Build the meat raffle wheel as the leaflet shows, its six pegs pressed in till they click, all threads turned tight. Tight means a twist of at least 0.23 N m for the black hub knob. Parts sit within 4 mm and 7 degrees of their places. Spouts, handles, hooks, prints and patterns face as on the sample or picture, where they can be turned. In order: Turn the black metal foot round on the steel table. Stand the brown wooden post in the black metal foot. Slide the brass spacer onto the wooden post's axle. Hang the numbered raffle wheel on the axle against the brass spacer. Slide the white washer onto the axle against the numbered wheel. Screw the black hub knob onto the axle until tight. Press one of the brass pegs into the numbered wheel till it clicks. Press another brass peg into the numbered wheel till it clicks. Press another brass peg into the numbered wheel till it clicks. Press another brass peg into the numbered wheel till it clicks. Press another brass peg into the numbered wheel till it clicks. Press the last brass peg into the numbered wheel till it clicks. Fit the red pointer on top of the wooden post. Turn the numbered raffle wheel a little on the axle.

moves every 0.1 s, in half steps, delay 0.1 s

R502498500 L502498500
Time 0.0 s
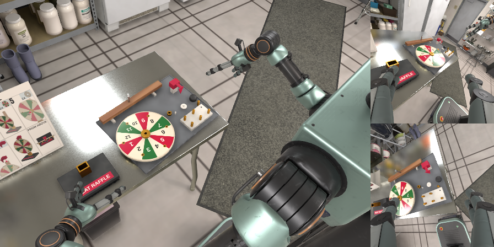C554 R557716470451585520582537544126t500425646i512574647m488574647e640695407 L451726347530542586593467484126t500575645i512426647m488426647e504675269

Rt500498499i500503499m500503499
Rt500490494i500510495m500510495
Rt500481487i500520488m500520488
Rt500477483i500524484m500524484 L504496499
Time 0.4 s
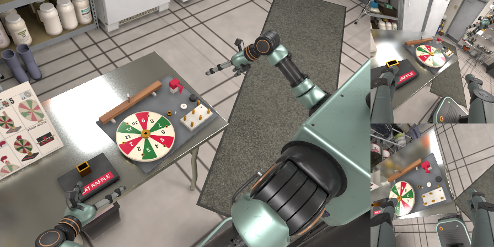C554 R557716470451585520582537544126t500420642i512579644m488579644e640695407 L451726347530542586593467484126t500575645i512426647m488426647e504675270

Rt500482485i500520486m500520486
hold
hold
hold
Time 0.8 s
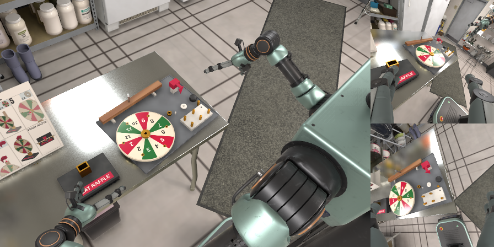C554 R557716470451585520582537544126t500400627i512601630m488601630e640695407 L451726347530542586593467484126t500575645i512426647m488426647e504675269

R504500499t500500501i500499500m500499500 L504498501
R503502495502496500500t500509508i500490506m500490506 L511498502501502504500
R504506491502492500500t500512510i500487508m500487508 L519496504502506508500
R504514483504486499500t500512509i500487508m500487508 L532494507506510515500
R507522476505478497500t500502502i500499501m500499501 L548494511507514523500
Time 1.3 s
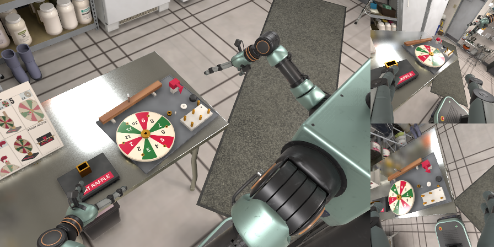C554 R557716469451585519581536546126t500405632i512594634m488594634e640695406 L453726347530543585593469482126t500575645i512426647m488426647e505675268

R507528468509472496500t500511506i500492504m500492504 L559494515511518528500
R506532466509470496500t500503503i500495504m500495504 L565492515511520530500
R506534464509468496500t500503503i500495504m500495504 L568492517511522530500
R506534464509468496500t500498499i500501500m500501500 L568492517510522533500
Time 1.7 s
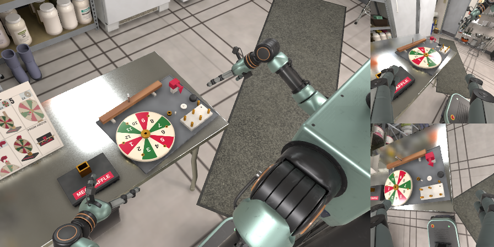C554 R558722463450585515572531562126t500415638i512586639m488586639e642696402 L464725350532542585595488470126t500575645i512426647m488426647e510675262

R504534464511468495500t500514506i500489505m500489505 L568492519512522534500
R504534464511468495500t500502501i500499500m500499500 L568492517512522532500
R505534462509466496500t500499500 L570492518512522532500
R506532464509468496500i500504498m500504498 L568492517512522532500
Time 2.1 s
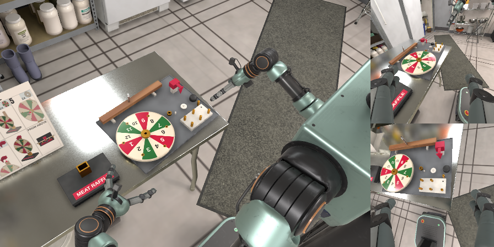C554 R558728457450586511559524577126t500419641i512581642m488581642e642698395 L476724353535544583590510457126t500575645i512426647m488426647e515674256

R506534466509468494500 L566492517512522532500
R506536464509468494500 L566492517510522533500
R504534464509468496500 L568492517510520533500
R504532464509468496500 L568494517511520530500
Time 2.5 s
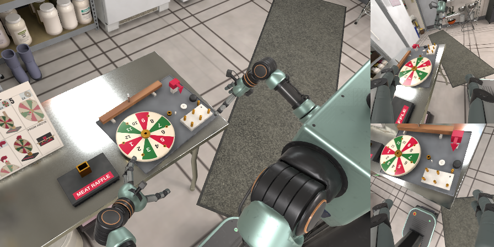C554 R559737448452588504538516591126t500415640i512584641m488584641e642699390 L491723357538546581575536445126t500575645i512426647m488426647e519674252

R506532464511468495500 L570494516511522530500
R506534464511468495500 L568492517512522532500
R505534462509466496500 L568492517512522532500
R504532464509468494500 L568492517510522533500
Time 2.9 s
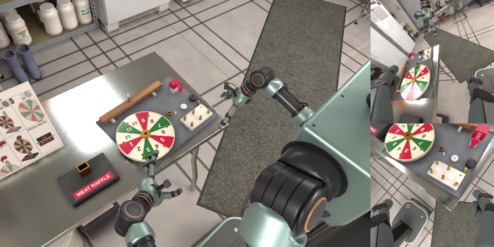C554 R559744441455589500516508598126t500415640i512584641m488584641e641699383 L504722360539548579556555439126t500575645i512426647m488426647e526676250

R505530468509470494500 L568492519510522533500
R503526470507476496500 L568492519512522532500
R503520479506482499500 L568494517512522532500
R503510487504488499500 L570492516510522533500
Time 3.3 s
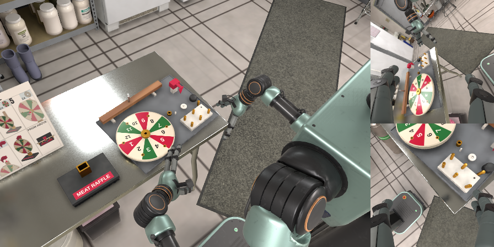C554 R560750434458591496495502600126t500415640i512584641m488584641e639699378 L518721364539551577532571437126t500575645i512426647m488426647e536681251

R505504495 L568492517510522533500
L568492519511522530500
L570494518511522530500
L568494517509520531500
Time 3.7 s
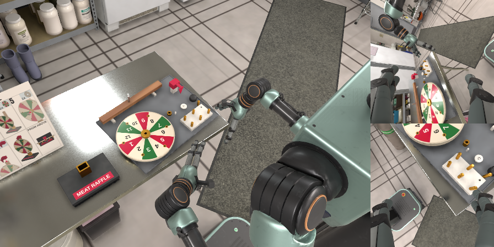C554 R560752432459591496490500600126t500415640i512584641m488584641e638699376 L532720367539554575504580440126t500575645i512426647m488426647e551687256

L563494514509520531500
L552494512508518525500
L539494509507512519500
R500498498 L526496506505508511500
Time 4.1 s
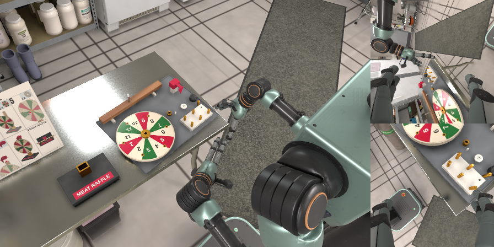C554 R560752432459591496490500600126t500415640i512584641m488584641e638699376 L543719370538556574482582446126t500575645i512426647m488426647e572690266

hold
hold
hold
L501498498
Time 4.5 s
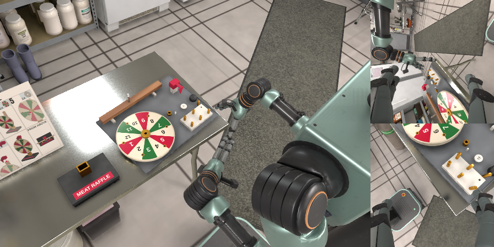C554 R560752432459591496490500600126t500415640i512584641m488584641e638699376 L547719371537557573474582450126t500575645i512426647m488426647e579690270

hold
hold
hold
R501498498
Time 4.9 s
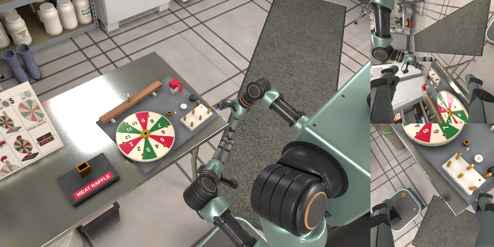C554 R560752432459591496490500600126t500415640i512584641m488584641e638699376 L547719371538557573474582450126t500575645i512426647m488426647e579689270

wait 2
R502498500
B505503506
B513509516
B523517528
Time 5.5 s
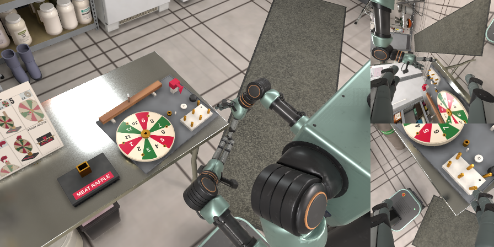C554 R560752432459591496490500600126t500415640i512584641m488584641e638699377 L547719371538557573474582450126t500575645i512426647m488426647e579689270

L490502500500500500500 B532524538
B541531548
B547535556
B551539563
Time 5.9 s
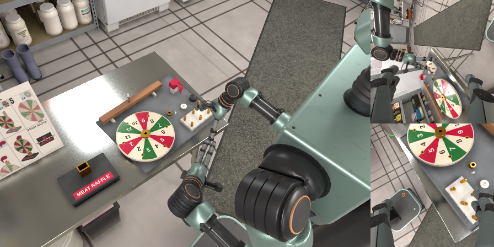C554 R535752429459591492480500598126t500415640i512584641m488584641e618699381 L529719367529557577479582447126t500575645i512426647m488426647e570689269

B553542567
B555544569
B555543568
B553541566
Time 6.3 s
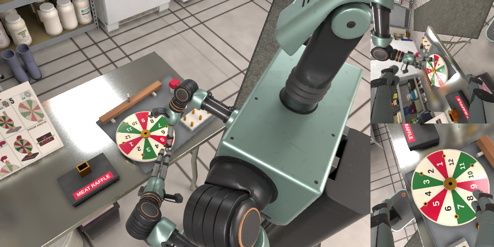C554 R490752417462591484462500593126t500415640i512584641m488584641e581699385 L495719355515557581489582444126t500575645i512426647m488426647e555689267

B548538561
B544534555
B538529547
B530523537
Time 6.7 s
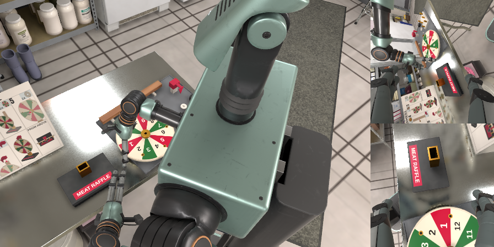C554 R453752399465591478448500585126t500415640i512584641m488584641e545699382 L468719339502557582499582443126t500575645i512426647m488426647e541689261

B521515526
B512508514
hold
hold
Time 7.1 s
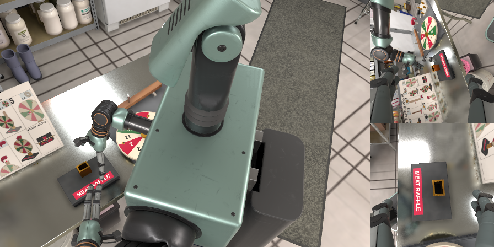C554 R433752385468591475440500580126t500415640i512584641m488584641e529699379 L453719326494557582504582444126t500575645i512426647m488426647e535689257

hold
hold
hold
hold
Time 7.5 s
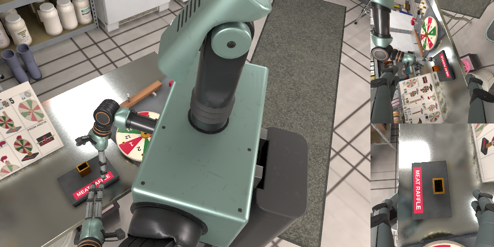C554 R434752386467591475440500580126t500415640i512584641m488584641e529699379 L455719327493557582504582443126t500575645i512426647m488426647e534689258

hold
hold
hold
R504508499
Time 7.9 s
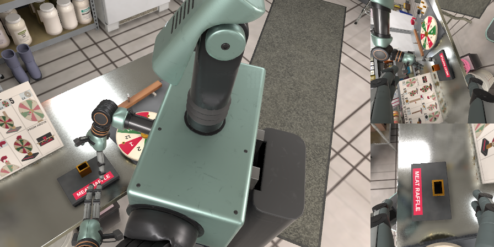C554 R433752385467591475440500580126t500415640i512584641m488584641e529699379 L453719327494557582504582443126t500575645i512426647m488426647e534689258

R503520495
R502540491500498500500
R500554490
R500564492
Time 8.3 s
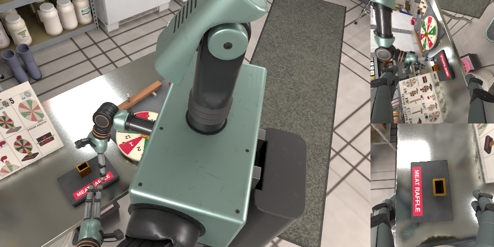C554 R433756385467591475439500579126t500415640i512584641m488584641e529699379 L454719327493557582504582443126t500575645i512426647m488426647e534689258

R503566493
R503558495
R501546498
R502534500
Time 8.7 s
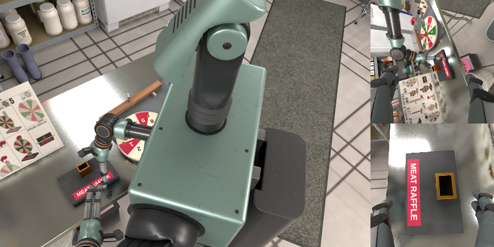C554 R433770383468591475439500579126t500415640i512584641m488584641e527699379 L454719327493557582504582443126t500575645i512426647m488426647e534689258

R502522501
R502514500
R502508500
hold
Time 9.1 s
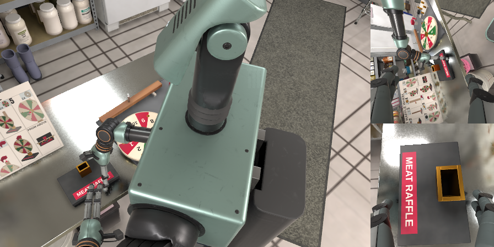C554 R433775383468591475439500579126t500415640i512584641m488584641e526699379 L454719327493557582504582443126t500575645i512426647m488426647e534689258

hold
hold
R502500500500498500500t500506504i500496503m500496503
hold
R500500502t500506504i500496503m500496503
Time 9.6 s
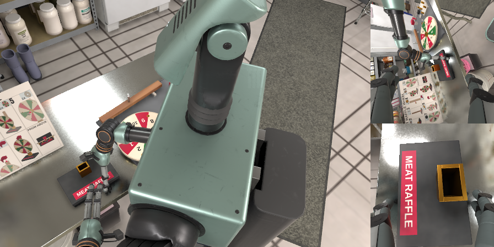C554 R433776383468591474438500579126t500417641i512582642m488582642e526699380 L454719327493557582504582443126t500575645i512426647m488426647e534689258

Rt500505503i500495503m500495503
Rt500504502i500494503m500494503
Rt500504502i500494503m500494503
Rt500499499i500494502m500494502
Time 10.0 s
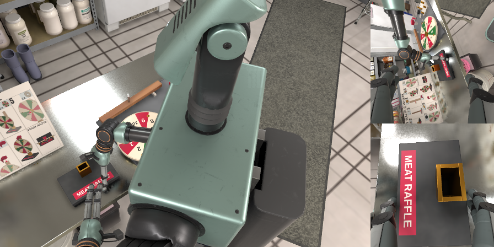C554 R433776384468591474438500579126t500423645i512577645m488577645e525699380 L454719327493557582504582443126t500575645i512426647m488426647e534689258

Ri500495501m500495501
R502498500500498500500i500494500m500494500
R502498500500496500500i500495500m500494500
R503496503500490500500i500501500m500494500
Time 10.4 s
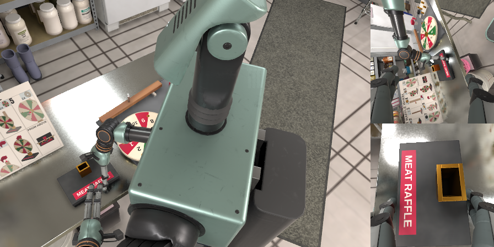C554 R433776384468591474438500578126t500422644i512570646m488571646e525699380 L454719327493557582504582443126t500575645i512426647m488426647e534689258

R505496505500482500500t500510504i500494502m500494502
R506494507500474500500t500524507i500483504m500484504
R504494509500468500500t500537508i500472504m500474505
R503496514500462502500t500539507i500468504m500469504
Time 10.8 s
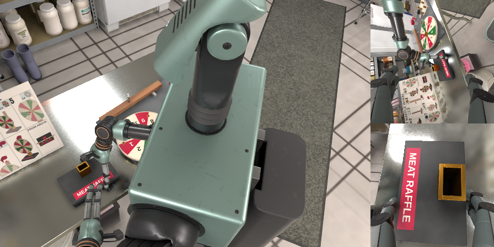C554 R434776384472591470429501571126t500425645i512570646m488568646e524699382 L454719327493557582504582443126t500575645i512426647m488426647e534689258

R504496518500454502500i500467505
R504496518502448501500t500537506
R504496518502446501500
R506496515500444502500
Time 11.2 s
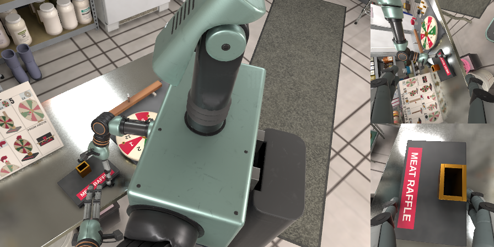C554 R433775386478591465417501556126t500427646i512571646m488568646e520699386 L454719327494557582504582443126t500575645i512426647m488426647e534689258

R506496515501442504500
R503496514501440504500t500536506i500465504
R503496512502440501500
R500496510502440501500
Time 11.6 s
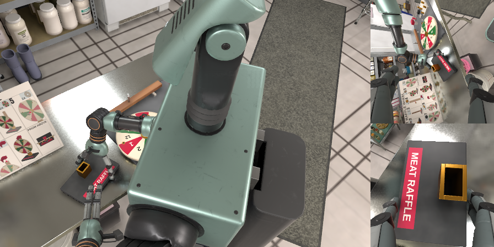C554 R433775387487591460406501534126t500427646i512571646m488569646e515698390 L454719327493557582504582443126t500575645i512426647m488426647e534689258

R500496508501440504500
R497496507499440504500
R497496507500438502500
R495496505501438504500
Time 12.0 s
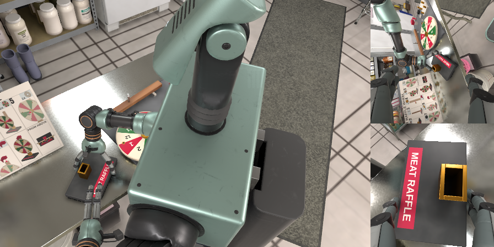C554 R433775388497591459400501509126t500427646i512571646m488569646e508696392 L454719327493557582504582443126t500575645i512426647m488426647e534689258

R495496503499440504500
R494496501499440502500t500535506i500464505
R494496499499440502500
R496498499499442504500
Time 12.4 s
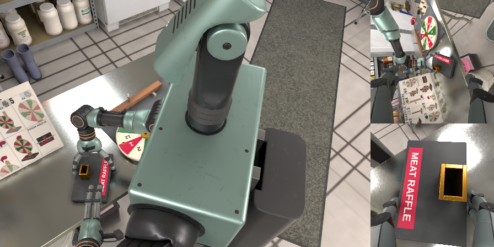C554 R432775389508591459401502484126t500427646i512571646m488569646e499693393 L454719327493557582504582443126t500575645i512426647m488426647e534689258

R497498497499450504500
R500498498
R502498500499470502500
R502500501499478502500
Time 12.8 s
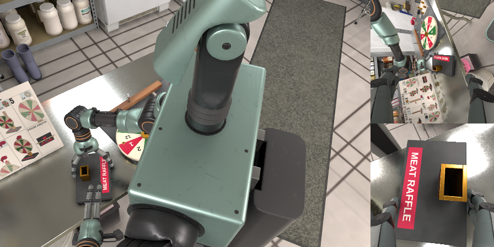C554 R431775388513591461405501470126t500427646i512571646m488569646e494691392 L454719327494557582504582443126t500575645i512426647m488426647e534689258

R504500501499484502500
hold
Rt500534506i500463504m500468504
hold
hold
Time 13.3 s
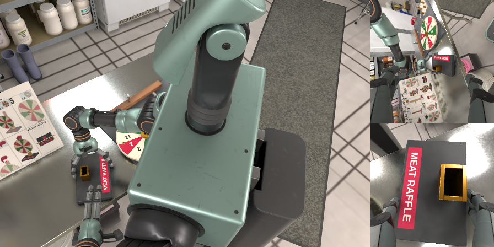C554 R430775388514591462405501468126t500426646i512571646m488568646e493691392 L454719327493557582504582443126t500575645i512426647m488426647e534689258

R506498501499484502500
R507498503499480502500
R507498503499476502500
R507498504499472502500
R507496504499466502500
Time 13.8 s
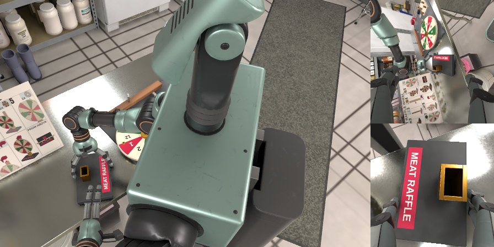C554 R430775388516591462407501464126t500427646i512571646m488569646e493690392 L454719327494557582504582443126t500575645i512426647m488426647e534689258

R507496504499462502500t500533506i500462505
R505498505499462502500
R505498505499462502500
hold
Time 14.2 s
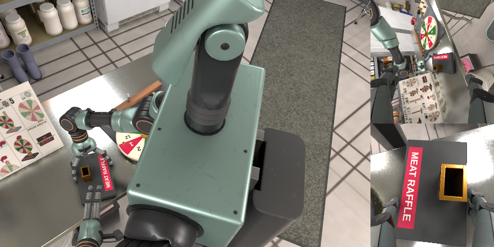C554 R430775388520591464411501454126t500427646i512571646m488569646e490689392 L454719327494557582504582443126t500575645i512426647m488426647e534689258

hold
R507500504498482500500
R508500506498488500500
Rt500532506i500461505m500467505
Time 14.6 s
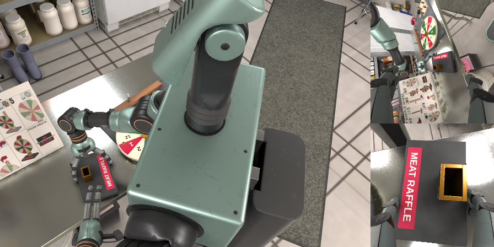C554 R430775388521591465413501450126t500427646i512571646m488569646e488688392 L454719327494557582504582443126t500575645i512426647m488426647e534689258

hold
R508500506499490502500
hold
hold
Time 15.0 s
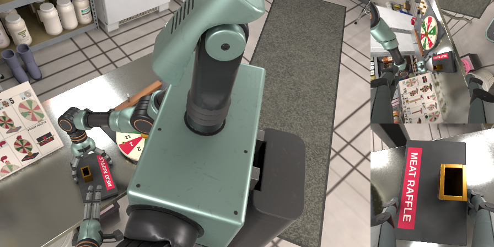C554 R430775388521591465413501451126t500427646i512571646m488569647e488688392 L454719327493557582504582443126t500575645i512426647m488426647e534689258

R510500506t500523506i500470505m500475504
Rt500508503i500490503m500492502
R510498506t500499500i500501500m500501500
R508494506t500498499i500502500m500502500
R507484504t500496499i500502501m500502501
R504472501t500495498i500501500m500502501
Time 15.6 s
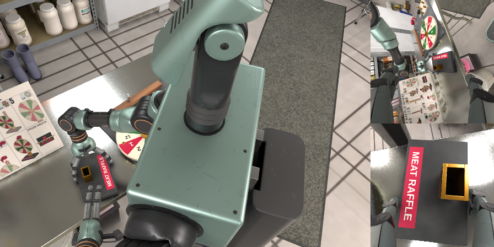C554 R431775389522591465414501449126t500425646i512575645m488573646e489688392 L454719327494557582504582443126t500575645i512426647m488426647e534689258

R506466499t500495497i500504498m500506498
R504466499m500506497
R502474500m500504497
R500482500i500501499
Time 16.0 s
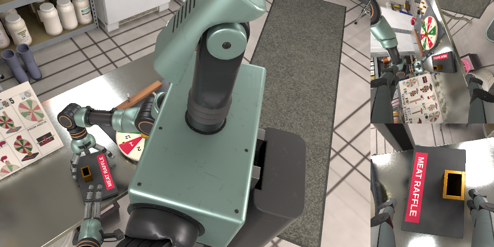C554 R432770389522591465415500447126t500420643i512579644m488579645e492690391 L454719327493557582504582443126t500575645i512426647m488426647e534689258

hold
hold
hold
hold
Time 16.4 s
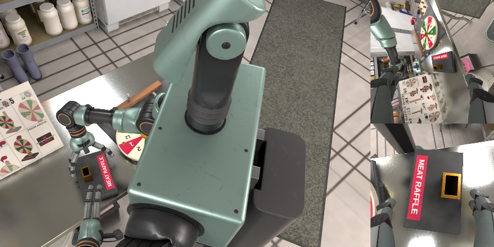C554 R431768389522591465415500447126t500419642i512580643m488580643e492690391 L454719327494557582504582443126t500575645i512426647m488426647e534689258

R502486500t500511504i500493504m500493504
R502474501t500514504i500489504m500489504
R504462507502504500500t500511502i500489503m500489503
R508456519504508499500i500489501m500489501
R515458536506516499500i500488500m500488500
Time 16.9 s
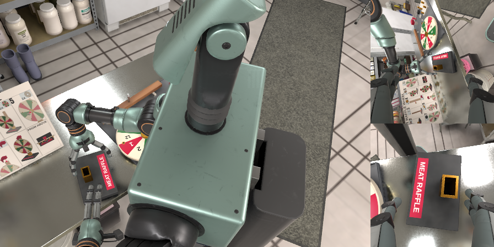C554 R431763390522591465415500447122t500431646i512570647m488571647e494691391 L454719327494557582504582443126t500575645i512426647m488426647e534689258

R523470552508524500500i500489500m500488500
R526482568510530500500t500509500i500489500m500489500
R529490578512534497500t500510500i500489500m500488500
R526494582512534497500t500510500i500489500m500488500
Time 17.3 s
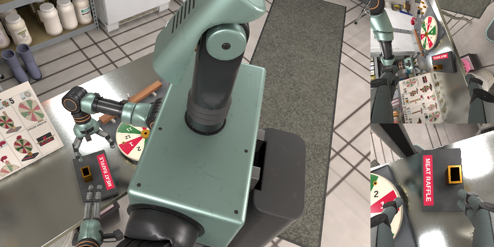C554 R435757399517593468408503461105t500434645i512557647m488557647e501694396 L454719327494557582504582443126t500575645i512426647m488426647e534689258

R526494582512536499500t500508500i500489500m500488500
R526494586512536499500t500508500i500489500m500488500
R525492587512534499500t500509500i500488500m500488500
R525492591512534499500t500509500i500488500m500489500
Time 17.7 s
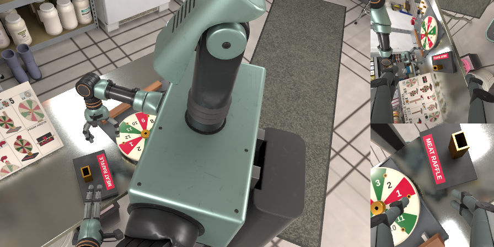C554 R440756414511595472402507483082t500445645i512545647m488544647e509693407 L454719327494557582504582443126t500575645i512426647m488426647e534689258

R526490593512536499500t500510500i500495500m500495500
R526490593512536499500t500510500i500495500m500496500
R526492593512536499500t500510500
R527494590512534499500t500501500
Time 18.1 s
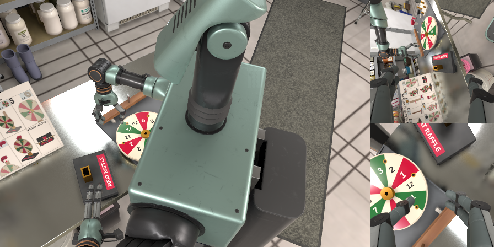C554 R445755436505598478401508512059t500458646i512534647m488533647e516690419 L454719327493557582504582443126t500575645i512426647m488426647e534689258

R526494586510534500500t500504499i500494499m500494499
R530498585510534500500t500505500i500499500m500499500
R534500582512534499500t500505500
R537506578512534499500t500501500i500501500m500501500
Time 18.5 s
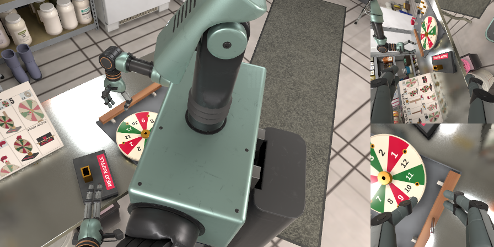C554 R450754452502599484406507533050t500462645i512530647m488530646e521685429 L454719327494557582504582443126t500575645i512426647m488426647e534689258

R540510575512534499500t500502500i500501500m500501500
R543516568512536499500m500501500
R545522559512534499500
R542532546512528499500
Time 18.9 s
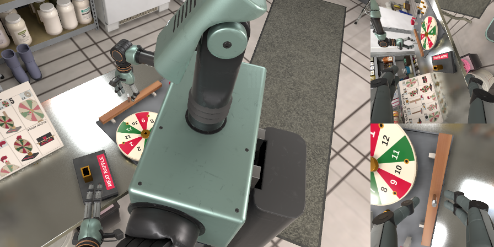C554 R458757470500600493419504558047t500467645i512531647m488531647e526681435 L454719327493557582504582443126t500575645i512426647m488426647e534689258

R534542533510522498500
R521544518506514499500
R512544507504508499500
R504536501
